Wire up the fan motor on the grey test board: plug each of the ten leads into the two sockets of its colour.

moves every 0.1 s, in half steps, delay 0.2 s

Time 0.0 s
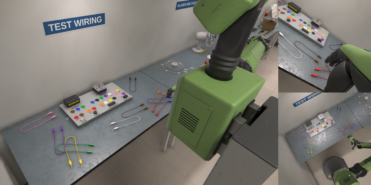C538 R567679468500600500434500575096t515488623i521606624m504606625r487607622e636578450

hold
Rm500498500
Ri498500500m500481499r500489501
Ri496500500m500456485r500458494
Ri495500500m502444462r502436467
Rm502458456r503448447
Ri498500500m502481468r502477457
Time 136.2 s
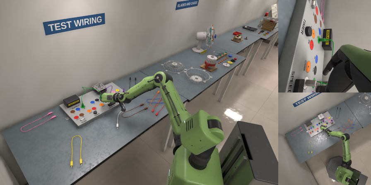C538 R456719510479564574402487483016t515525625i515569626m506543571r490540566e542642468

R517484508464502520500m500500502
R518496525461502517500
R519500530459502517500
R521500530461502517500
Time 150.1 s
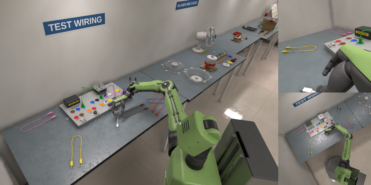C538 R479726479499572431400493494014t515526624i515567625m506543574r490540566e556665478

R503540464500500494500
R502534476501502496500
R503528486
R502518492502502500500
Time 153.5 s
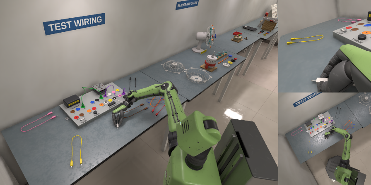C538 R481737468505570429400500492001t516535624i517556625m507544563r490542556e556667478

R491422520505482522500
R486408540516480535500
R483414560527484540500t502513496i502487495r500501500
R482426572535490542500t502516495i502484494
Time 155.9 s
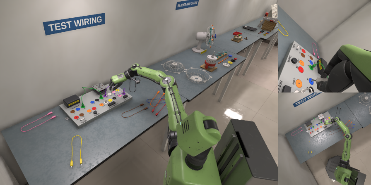C538 R466700516456590507419465452002t516534624i516556625m507546562r490543556e554655476

B542501525
R491504496 B543501525
B535501519
R506496500 B519500511
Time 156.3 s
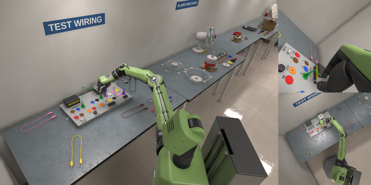C538 R442700511456590505422465448002t516534624i516556625m507546562r490543556e536655476

hold
hold
hold
hold
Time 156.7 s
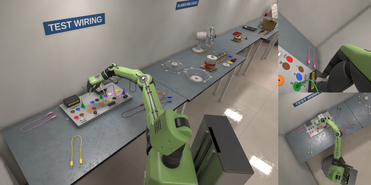C538 R430700508456590503424465446002t516534624i516556625m507546562r490543556e521655475

hold
hold
R504498501
R513500515503496503500
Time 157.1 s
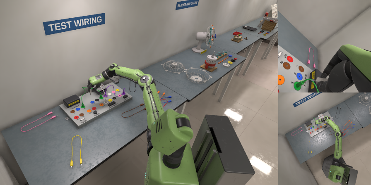C538 R431700508456590504424465446002t516534624i516556625m507546562r490543556e522655475

R527500531509494504500e505512503
R543498550517492508500
R555496561524490512500t501513496i502487495
R563502571528490511500t501512497i502488496
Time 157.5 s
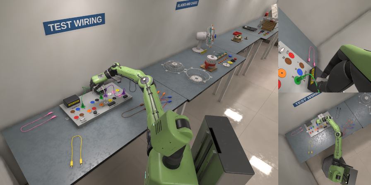C538 R435700513453588506427466442002t516534624i516556625m507546562r490543556e522657476

R568502576533492510500t501514495i502486494
R568514576535496509500t501517494i503483493
R565526572535498507500t502520492i504480491
R552548558534498502500t502523491i504478490
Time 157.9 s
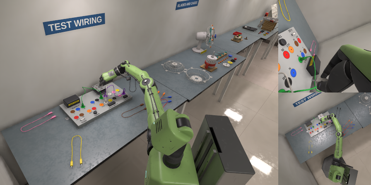C538 R449700530445580522434474430001t516534624i516556625m507546562r490543556e525662477

R537566540530496497500t502520492i504480491
R521570522519498497500t501517494i503483493
R510564509513500499500t501511497i502489496
R501550502
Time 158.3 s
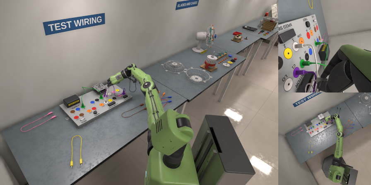C538 R459711542443573539436490424001t517535624i516556625m507546562r490543556e528669478

R500536500504502499500t500513496i502488496
R500520500
hold
hold
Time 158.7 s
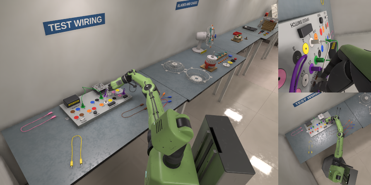C538 R460721542444571542435494424001t516534624i516556625m507546562r490543556e530673479

hold
hold
R496506499500502500500
R494512500500504500500
R496514501500504500500
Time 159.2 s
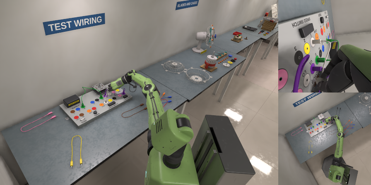C538 R460722542444571543435494424001t516535624i516556626m507546562r490543556e530674479

R498510500
R500508498
R500508500500502500500
R500508500
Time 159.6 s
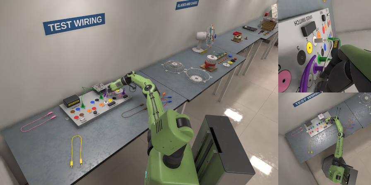C538 R459724543445571544434494426001t516535624i516557626m507546562r490543556e531674479

R500506500
R500506500
R500506500500502500500
Rt501514495i503486494
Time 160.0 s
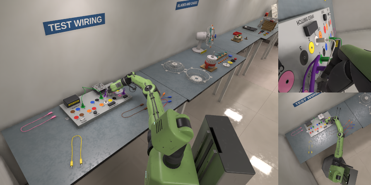C538 R459726543445571544433494426001t515535624i516556626m507546562r490543556e531675479

Rt501517494i503483493
Rt502520493i504480492
Rt502522491i503478490
Rt503525490i505475488
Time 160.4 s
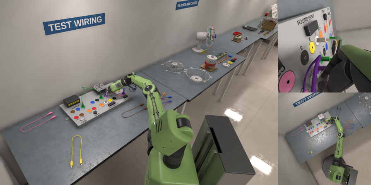C538 R459726543445571545432494427001t515535624i516556625m507546562r490543556e531675479

Rt503527489i505473487
R500504498500498498500
R500504498502496499500
R500508500504498499500t504526489
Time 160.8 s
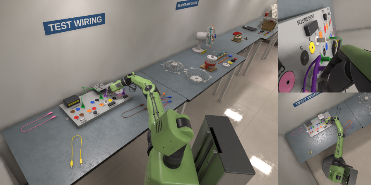C538 R459726543445571545432494427000t515536624i516556625m507546562r490543556e531675479

R502512500
hold
R500510500
R500506500
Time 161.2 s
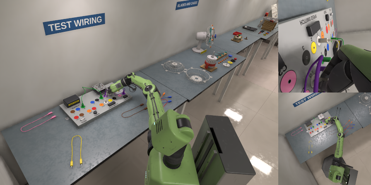C538 R459727542445570545434496425000t514536624i516557626m507546562r490543556e531675479

hold
hold
R501510502
R501516502500502500500
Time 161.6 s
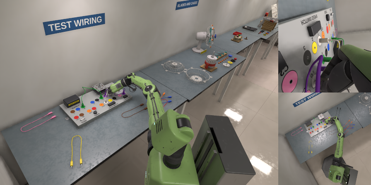C538 R459727542445570545434496425000t514536624i516557626m507546562r490543556e531675479

R501518502500504500500
R501520502
R501522504499504498500
R503520505
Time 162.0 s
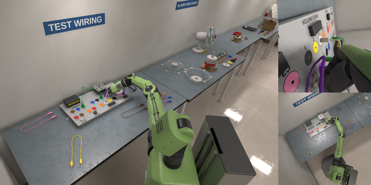C538 R459728542445570546432496426000t513536624i516557626m507546562r490543556e532676479

R503518505
R503520503
R503518503500500500500
R502518500
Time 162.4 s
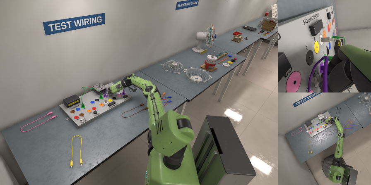C538 R460729543446570547432496427000t512537623i516557626m507546562r490543556e532676479

R502518500499500498500
hold
hold
hold
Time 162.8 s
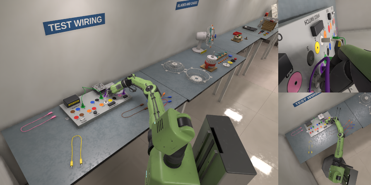C538 R460729542446570547432496427000t511537623i516557626m507546562r490543556e532676479

R501508502498498500500m500499501
R500500502t506518493i504479491m500500502r500499502
R500500502t504505499i501493497m500499507r500499505
R500498502t503496501i499504500m500497508r500497509
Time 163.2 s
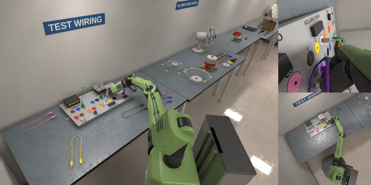C538 R460729542445570546432496426000t512537623i516557626m507545563r490543556e532676479

R500490502500498500500t503494501i499505500m499499508
R498480501500498502500t503494501i499505500m499500505r500499505
R496472501t502496500m500501503r500500502
R496472501500498502500t500499500i500501500m500500502
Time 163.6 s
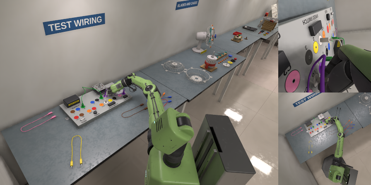C538 R460727543445570545433495426004t515533624i515561626m506543571r490540565e532675479

R498482500
R500494500t499501500i500499500
hold
hold
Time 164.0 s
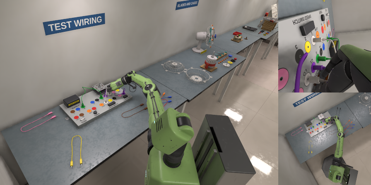C538 R459723543444570545434494425008t515530624i515563626m506543574r490540566e531673479

hold
Rt500504500i500495500
R500500498t500505500i501494500
Rt500505500i501494500
Rt500505500i501493500
Rt500505500i501494500
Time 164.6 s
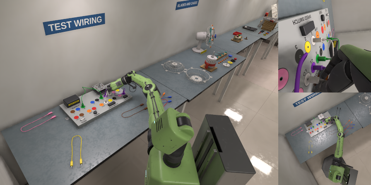C538 R459723543444570544434494425001t515535624i516558626m506543574r490540566e531673479

Rt500501500i501493499
R500502500t501509497i502488496m500500499r500500499
R500504500t502522491i504477490m500500497r500500497
R500510500500502500500t504531487i506470485
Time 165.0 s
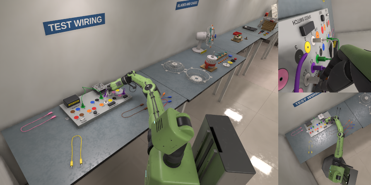C538 R459722543444570544434494425000t515536625i517554626m506543574r490540566e531673479

R500514500m500500497r500500497
R501516502500502500500i506471485m500500497r500500497
R501520502498504500500t505529487m500500497
R501524502m500500497r500500497
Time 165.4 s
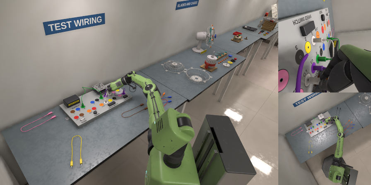C538 R459723543444569545433494426000t513538625i516552626m506544571r490540562e531674479

R501526502
R503526505499502498500t506529487m500500497r500501497
R502526507
Rt506527488i506473486m500500497r500501498
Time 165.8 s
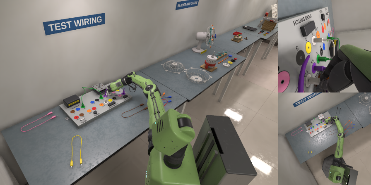C538 R459724542444569546432494427000t512538624i516552626m506544567r490540559e532674479

Rt506528488i506472486m500501498r500501499
Rt506525490i505474488
Rt506526489i506473487r500501499
Rt506527488i506472486
Rt506528487i506471485
R501520504
